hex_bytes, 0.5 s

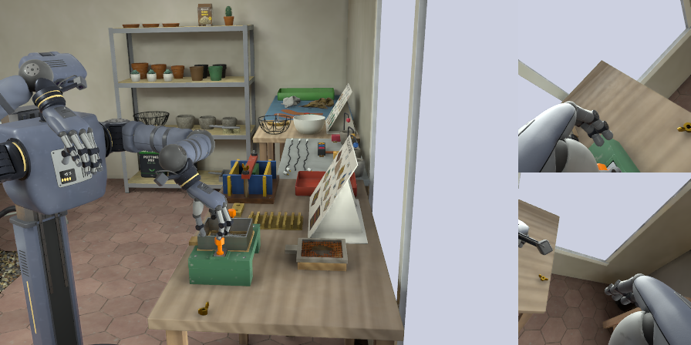R -414 310 1129, 0 100 0, 81 0 -58, 96, tips 15 -12 123, 21 106 124, 4 106 125, -13 107 122, -28 104 102. L -137 540 1247, 1 100 1, -94 1 33, 34, tips 15 -22 125, 24 -71 126, 6 -71 125, -10 -40 66, -21 -39 59. Base. Camera 704, -1 29 96, 100 2 0

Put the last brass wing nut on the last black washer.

800800800800800800000800800800800800800800800800800800800800800800CBF6E2AFF7E080897CA44800800800800800800800800800800800800800800800800800800
